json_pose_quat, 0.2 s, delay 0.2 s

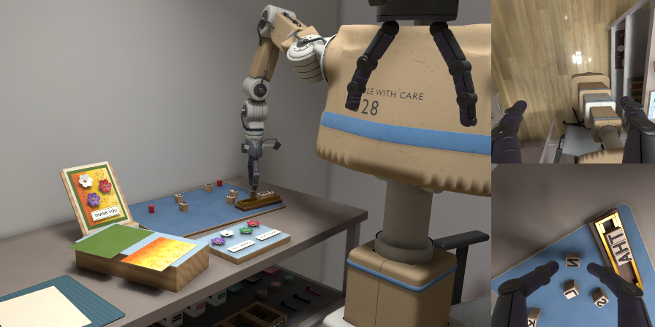R -86 -587 56, 1 0 -100, 56 83 1, 39, tips 0 -28 146, 0 27 146. L 440 212 437, 0 0 -100, 0 -100 0, 126, tips 0 75 146, 0 -74 147. Base. Camera 975 509 511, -66 -71 -25, -73 68 2
{"right": {"position": [-0.086, -0.587, 0.056], "rotation": [0.002, 0.291, 0.957, 0.003], "gripper": 0.039, "thumb": [0.000, -0.028, 0.146], "index": [0.000, 0.027, 0.146]}, "left": {"position": [0.440, 0.212, 0.437], "rotation": [0.001, -1.000, 0.000, 0.001], "gripper": 0.126, "thumb": [0.000, 0.075, 0.146], "index": [0.000, -0.074, 0.147]}, "base": [0.000, 0.000, 0.000]}

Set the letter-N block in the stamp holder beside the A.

{"right": {"position": [-0.085, -0.588, 0.050], "rotation": [0.000, 0.296, 0.955, 0.002], "gripper": 0.033, "thumb": [0.000, -0.023, 0.146], "index": [0.000, 0.023, 0.146]}, "left": {"rotation": [0.000, -1.000, 0.000, 0.001]}}
